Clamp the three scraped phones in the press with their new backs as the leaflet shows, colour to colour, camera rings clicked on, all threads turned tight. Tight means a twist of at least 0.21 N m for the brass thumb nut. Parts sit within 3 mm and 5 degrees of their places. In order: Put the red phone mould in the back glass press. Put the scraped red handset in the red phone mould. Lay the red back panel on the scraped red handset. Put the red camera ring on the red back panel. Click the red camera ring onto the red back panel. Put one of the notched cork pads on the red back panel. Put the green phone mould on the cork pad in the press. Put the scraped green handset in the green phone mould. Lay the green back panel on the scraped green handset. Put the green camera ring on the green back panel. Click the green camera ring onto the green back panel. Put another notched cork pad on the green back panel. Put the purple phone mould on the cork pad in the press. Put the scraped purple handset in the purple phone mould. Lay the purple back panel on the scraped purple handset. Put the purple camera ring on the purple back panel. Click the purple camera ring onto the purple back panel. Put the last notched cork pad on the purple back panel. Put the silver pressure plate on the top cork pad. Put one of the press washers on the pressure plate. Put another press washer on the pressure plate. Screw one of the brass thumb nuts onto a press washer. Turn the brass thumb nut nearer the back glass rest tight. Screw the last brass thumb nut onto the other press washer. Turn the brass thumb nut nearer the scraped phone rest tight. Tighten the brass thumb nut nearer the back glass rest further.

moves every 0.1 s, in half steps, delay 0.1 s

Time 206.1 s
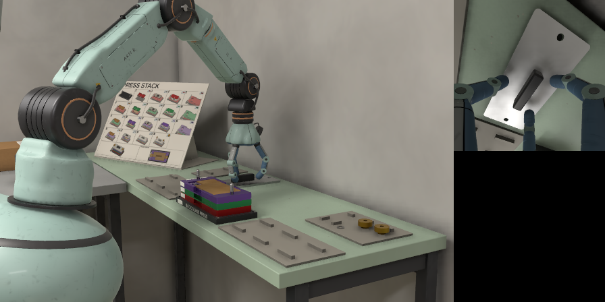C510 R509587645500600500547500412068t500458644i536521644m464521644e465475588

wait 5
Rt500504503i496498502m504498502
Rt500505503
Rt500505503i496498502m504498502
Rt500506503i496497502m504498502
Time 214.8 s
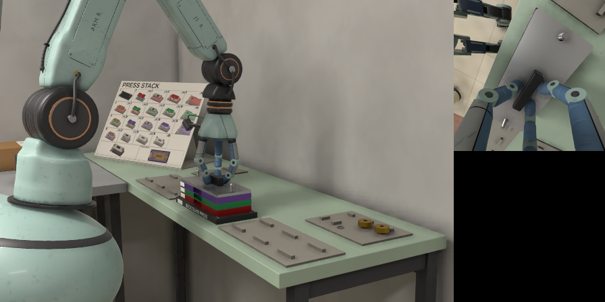C510 R492572580493600496588508547030t500476651i518513644m481512645e448444553

Ri508503497m493503496
hold
Rt500503495
Rt500505498i496498499m505497499
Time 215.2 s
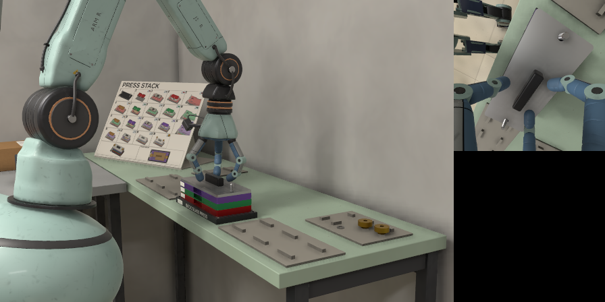C510 R492573580493600496588508547059t500461642i532518638m468518638e448444553

Rt500510497i489494496m511494496
R500494500t500501498i500500499m500501500
R498486499t500501499i497498498m502499499
R498478499t500496499i506503501m494503501
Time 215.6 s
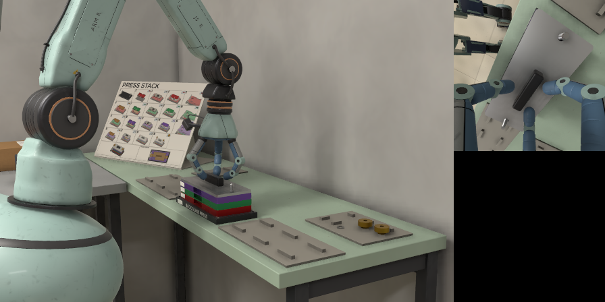C510 R492572580493600496588509547045t500468639i525515636m475514636e447444553

R500470500i504502501m496502501
R500474500
R500488500
hold
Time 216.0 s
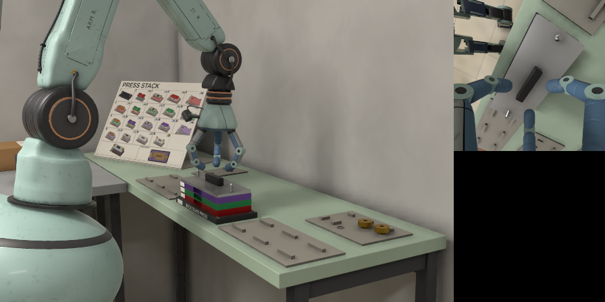C510 R492567580493600496588508547054t500464637i530517637m470517637e444442551

hold
R525500483500506500500t500513496i490494496m510494496
R553500466499512497500
R574500454499518497500t500510496
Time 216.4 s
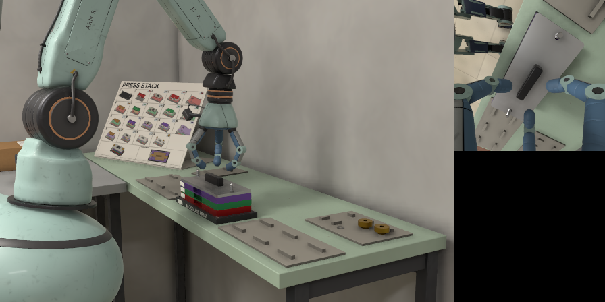C510 R493566579493600496589508546050t500467636i529516636m471517636e445443551

R583500445499522497500t500503498i494496498m507496498
R589500441499524496500i495497499m506497499
R592500439499526496500t500501500i495497499m505497499
R591500441499530496500t500506500i496498500m504498500
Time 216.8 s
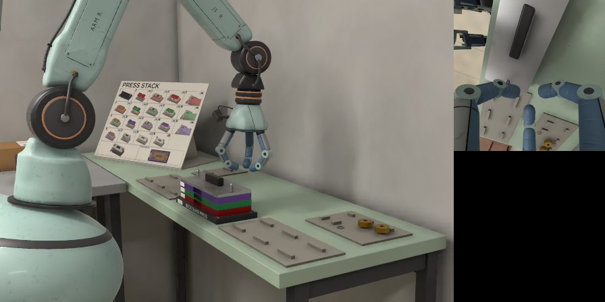C510 R511566568494600497595507531028t500477632i519510633m482511633e453445550

R589500442499530496500t500505500
R589502441500530494500t500504500
R589508441500530494500t500501499i497498498m503498498
R589522442499528496500t500505496i490495494m509494494
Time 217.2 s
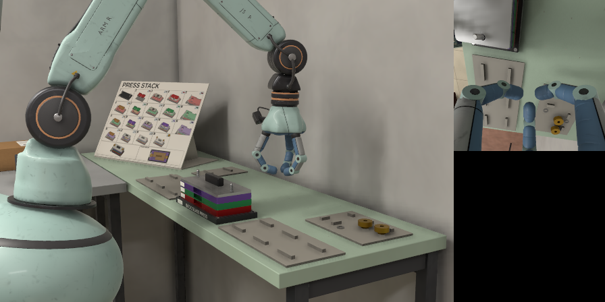C510 R528566556495600498599505512020t500482632i515509633m485509633e465450547

R583538447499526496500t500502499i497498498m503498498
R574556452499526496500t500505498i494497496m506497496
R563566459501522496500t500498503i505503504m495503504
R549560469501514496500
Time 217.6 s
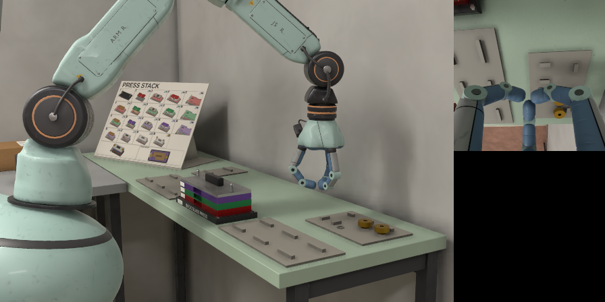C510 R547572544498600499600502491009t500485630i509505629m491505629e480460543

R535544479499508497500t500497502
R519524490
R506512496m499501500
R501502498501500498500
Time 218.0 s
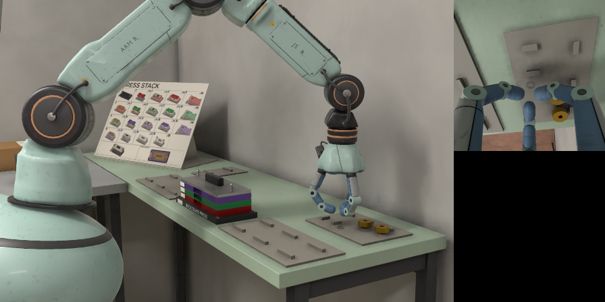C510 R557584538498600499598501481016t500484633i514508633m486508633e489468541

R500500500
hold
hold
R499512502
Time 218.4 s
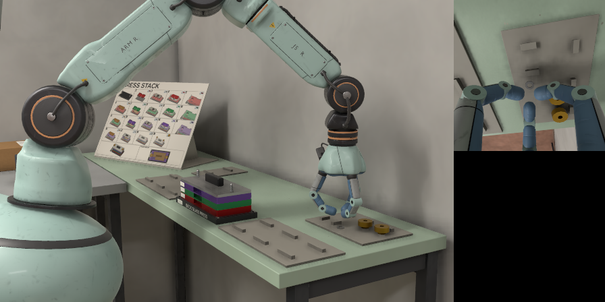C510 R557584537499600500598501481017t500483632i514508633m486508633e489469540

R501526503
R501530503
R499526502
R500520500
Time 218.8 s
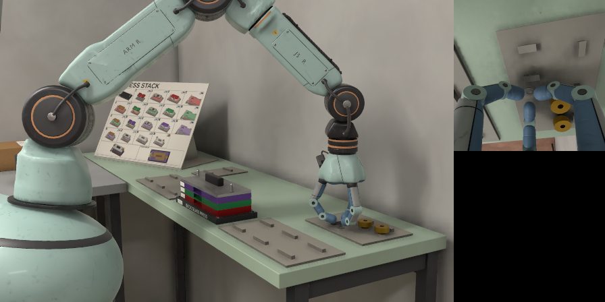C510 R557589538499600500598501481017t500483632i514508633m486508633e490471541

R500516500
hold
hold
Rt500505500i496498500m504498500
hold
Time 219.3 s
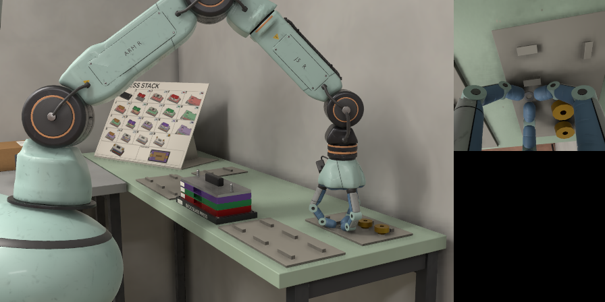C510 R557592538499600500598500481017t500483632i514508632m486508632e492472541

Rm504498500
hold
Rt500502499i497498498m503498498
Rt500504497i493496495m507496495
Rt500506495i491495493m509495493
R498496499t500506496
